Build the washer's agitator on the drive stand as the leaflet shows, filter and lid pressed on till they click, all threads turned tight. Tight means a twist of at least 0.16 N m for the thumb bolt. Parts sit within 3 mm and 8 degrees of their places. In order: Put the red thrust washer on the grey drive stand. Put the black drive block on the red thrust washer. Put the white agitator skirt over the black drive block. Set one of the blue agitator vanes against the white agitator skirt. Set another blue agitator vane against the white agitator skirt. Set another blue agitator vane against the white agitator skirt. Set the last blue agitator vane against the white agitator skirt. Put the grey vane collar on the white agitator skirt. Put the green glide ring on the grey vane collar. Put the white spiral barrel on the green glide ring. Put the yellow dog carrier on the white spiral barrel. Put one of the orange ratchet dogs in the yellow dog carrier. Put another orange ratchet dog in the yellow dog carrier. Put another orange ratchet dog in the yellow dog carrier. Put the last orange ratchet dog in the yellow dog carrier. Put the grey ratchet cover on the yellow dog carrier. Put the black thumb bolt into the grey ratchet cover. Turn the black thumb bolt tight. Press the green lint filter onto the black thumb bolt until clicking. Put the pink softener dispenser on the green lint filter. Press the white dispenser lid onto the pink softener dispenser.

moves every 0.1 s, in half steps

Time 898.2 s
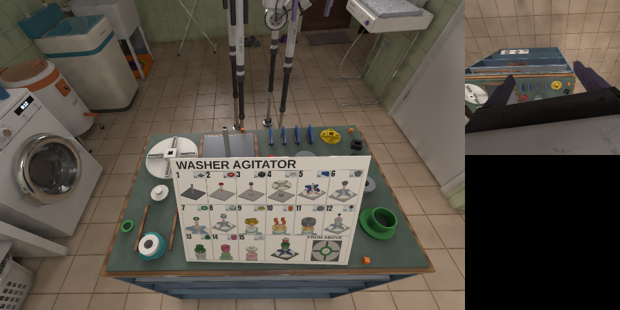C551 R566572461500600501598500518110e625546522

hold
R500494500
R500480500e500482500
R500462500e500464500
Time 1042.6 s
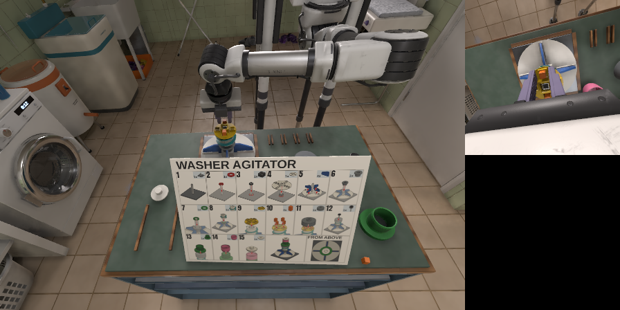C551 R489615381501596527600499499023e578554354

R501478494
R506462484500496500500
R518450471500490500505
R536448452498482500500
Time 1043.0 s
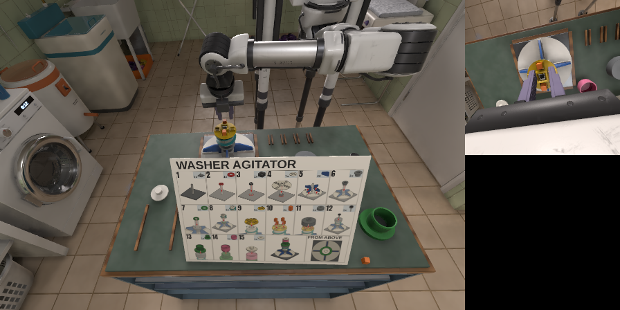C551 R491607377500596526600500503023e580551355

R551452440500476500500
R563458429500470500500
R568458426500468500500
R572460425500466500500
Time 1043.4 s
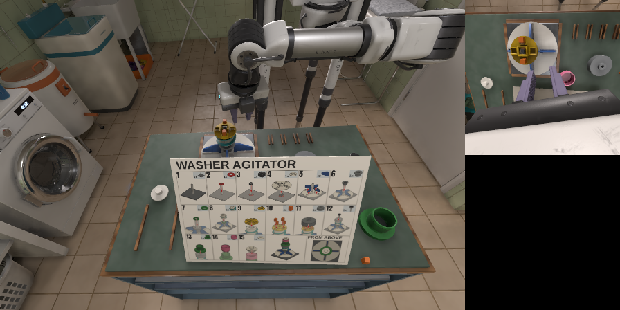C551 R504598362494597525597500524028e595548359

R570458425500466500500
R570458425500466498500
R570458423500468498500e549480531
R570458423500468500500e543480531
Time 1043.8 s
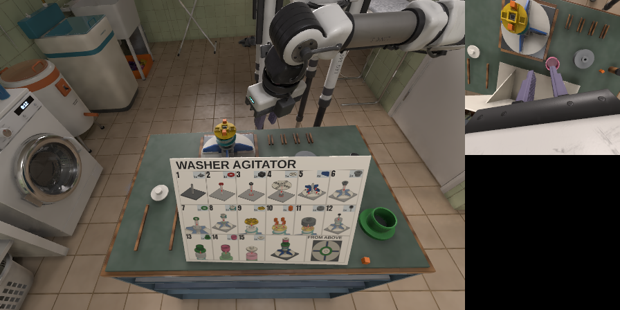C551 R518589347488597523589500546028e607545365

R570458423500468500500
R570458425500468500500
R572458423500468500500
R572460423500470498500
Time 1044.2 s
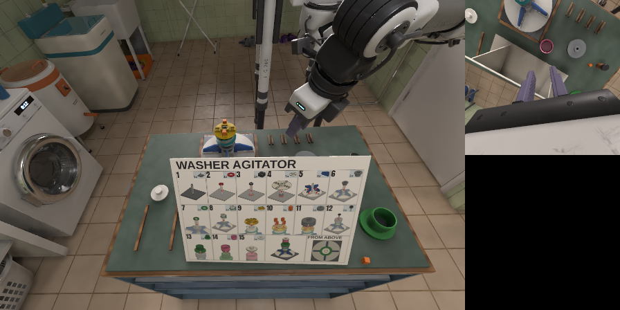C551 R531581333483596521577500563028e614543371

R572464423500470498500
R574472422500468498500
R575482420500468500500
R573498420500470500500
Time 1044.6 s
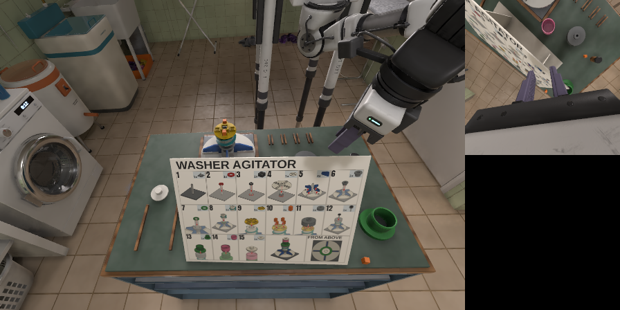C551 R547575315479596516560499580028e616541372

R572516423498470500500e506508499
R567540428498472499500e507516496
R562560433500476498500e509526494
R552578442500478500500
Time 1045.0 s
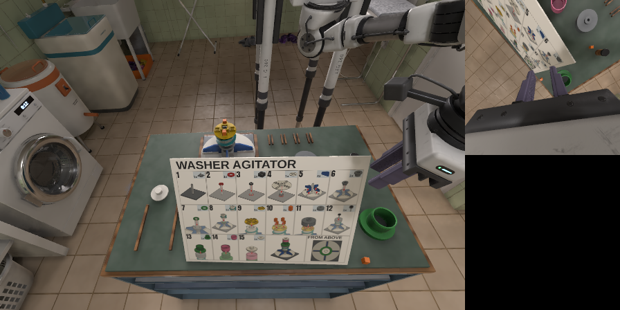C551 R561584301477597512544499590028e617545371

R545588450500480500500
R541596457498482500500
R536600462498484499500
R533602465498486499500
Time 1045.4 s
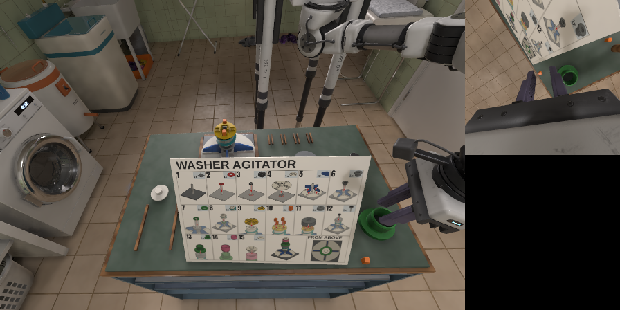C551 R569604293476597509532499595028e620555370

R529602466500486500500
R529604468500486500500
R528604471500486500500
R526600471498486500500
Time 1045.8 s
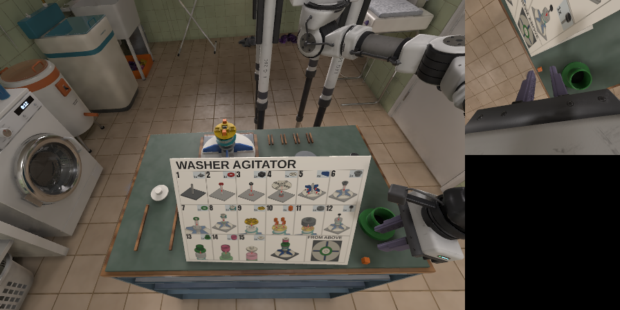C551 R574625286475597507523499597028e621566367

R524592473498486500500
R520572481500490498500
R513548486500494498500
R504522493
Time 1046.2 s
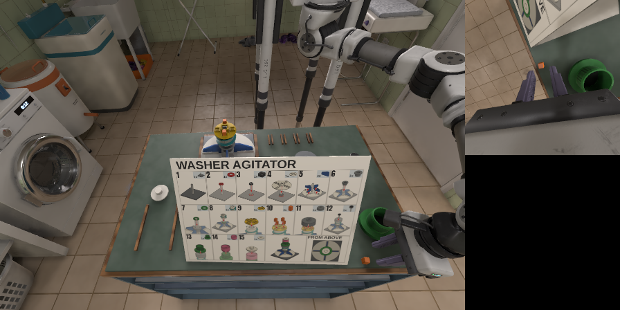C551 R578638283475597505517499599028e620574366

hold
R500500500
hold
R500502500
R498508499
R496516499
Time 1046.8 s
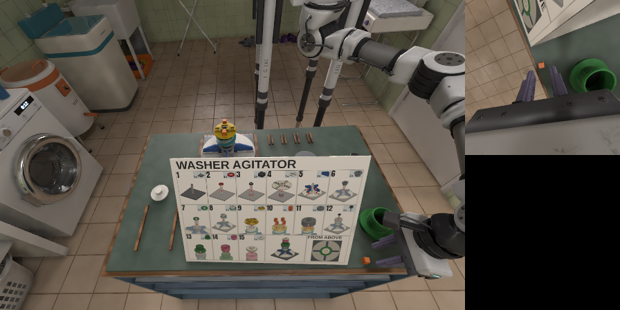C551 R578639283475597505517500599028e620575366

R491530498
R489540498
R487540499
R492534500
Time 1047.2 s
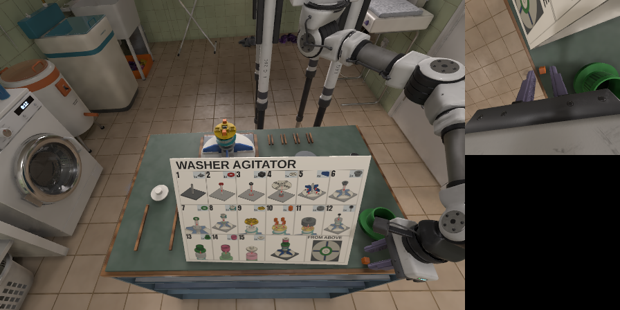C551 R576646282475597505517500599028e619578365

R494522499
R498514500
hold
hold
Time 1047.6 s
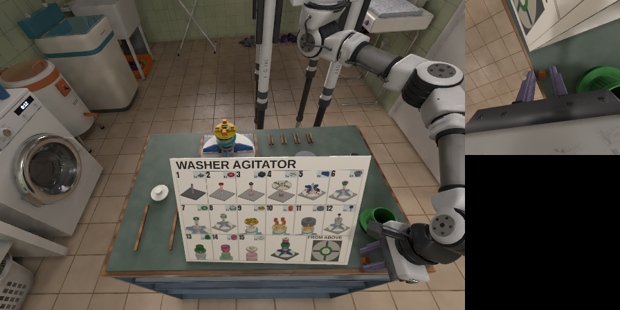C551 R575649282475597505517500599028e619580364

hold
R500500500500500500472
hold
hold
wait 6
